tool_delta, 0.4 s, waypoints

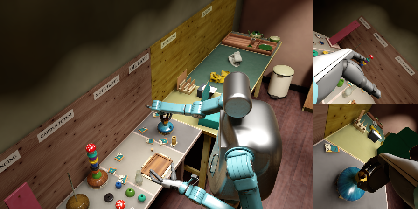R 44 1359 1566, -2 100 1, 71 0 70, 35, tips 14 21 124, 25 71 125, 5 71 125. L 11 1162 960, -36 -7 93, 93 0 36, 96, tips 15 12 123, 21 -106 124, 4 -106 125. Base. Camera 1458, -1 61 79, 100 1 0

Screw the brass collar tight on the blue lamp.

R497498501501499498486t505514497i499493499m500493498 L500500500 B500500500
